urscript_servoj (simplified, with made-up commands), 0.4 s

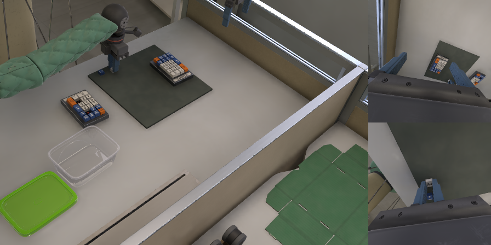R joints 58 32 -85 125 -119 95 13, 521 5 29, 0 0 -100, 98 -21 0, 16. L joints 85 47 -79 98 87 -97 50, 821 259 286, 0 0 -100, 0 -100 0, 110. Torso joints 663. Camera 1389 -927 1088, -35 60 -72, 78 61 13
right: servoj([1.0201, 0.5535, -1.4779, 2.1732, -2.0786, 1.6629, 0.2183])
right: rq_move(219)
left: servoj([1.4900, 0.8224, -1.3850, 1.7074, 1.5263, -1.7000, 0.8767])
left: rq_move(0)
set_torso([0.663])

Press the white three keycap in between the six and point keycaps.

right: servoj([1.0514, 0.6635, -1.4330, 2.2281, -2.0166, 1.6634, 0.1592])
right: rq_move(225)
left: servoj([1.4906, 0.8218, -1.3850, 1.7083, 1.5262, -1.7008, 0.8782])
